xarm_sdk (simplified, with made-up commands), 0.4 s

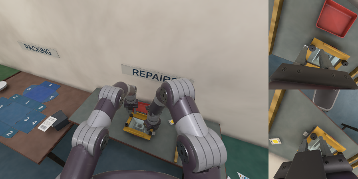R 420 -96 1087, 1 0 -100, -48 88 0, 42. L 566 38 1090, 1 0 -100, -5 -100 0, 42. Base. Camera 27 2 1833, 72 2 -69, 3 -100 0
right.set_servo_cartesian([419.7, -96.3, 1087.1, -179.8, 0.4, -151.4])
right.set_gripper_position(383)
left.set_servo_cartesian([566.1, 37.9, 1090.3, 179.8, -0.7, -2.9])
left.set_gripper_position(380)
base.move(0.0, 0.0, 0.0)

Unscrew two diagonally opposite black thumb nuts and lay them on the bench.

right.set_servo_cartesian([418.1, -95.5, 1055.9, -179.8, 0.4, -152.4])
left.set_servo_cartesian([562.7, 39.8, 1057.5, 180.2, -0.5, -3.8])
base.move(0.0, 0.1, 0.0)
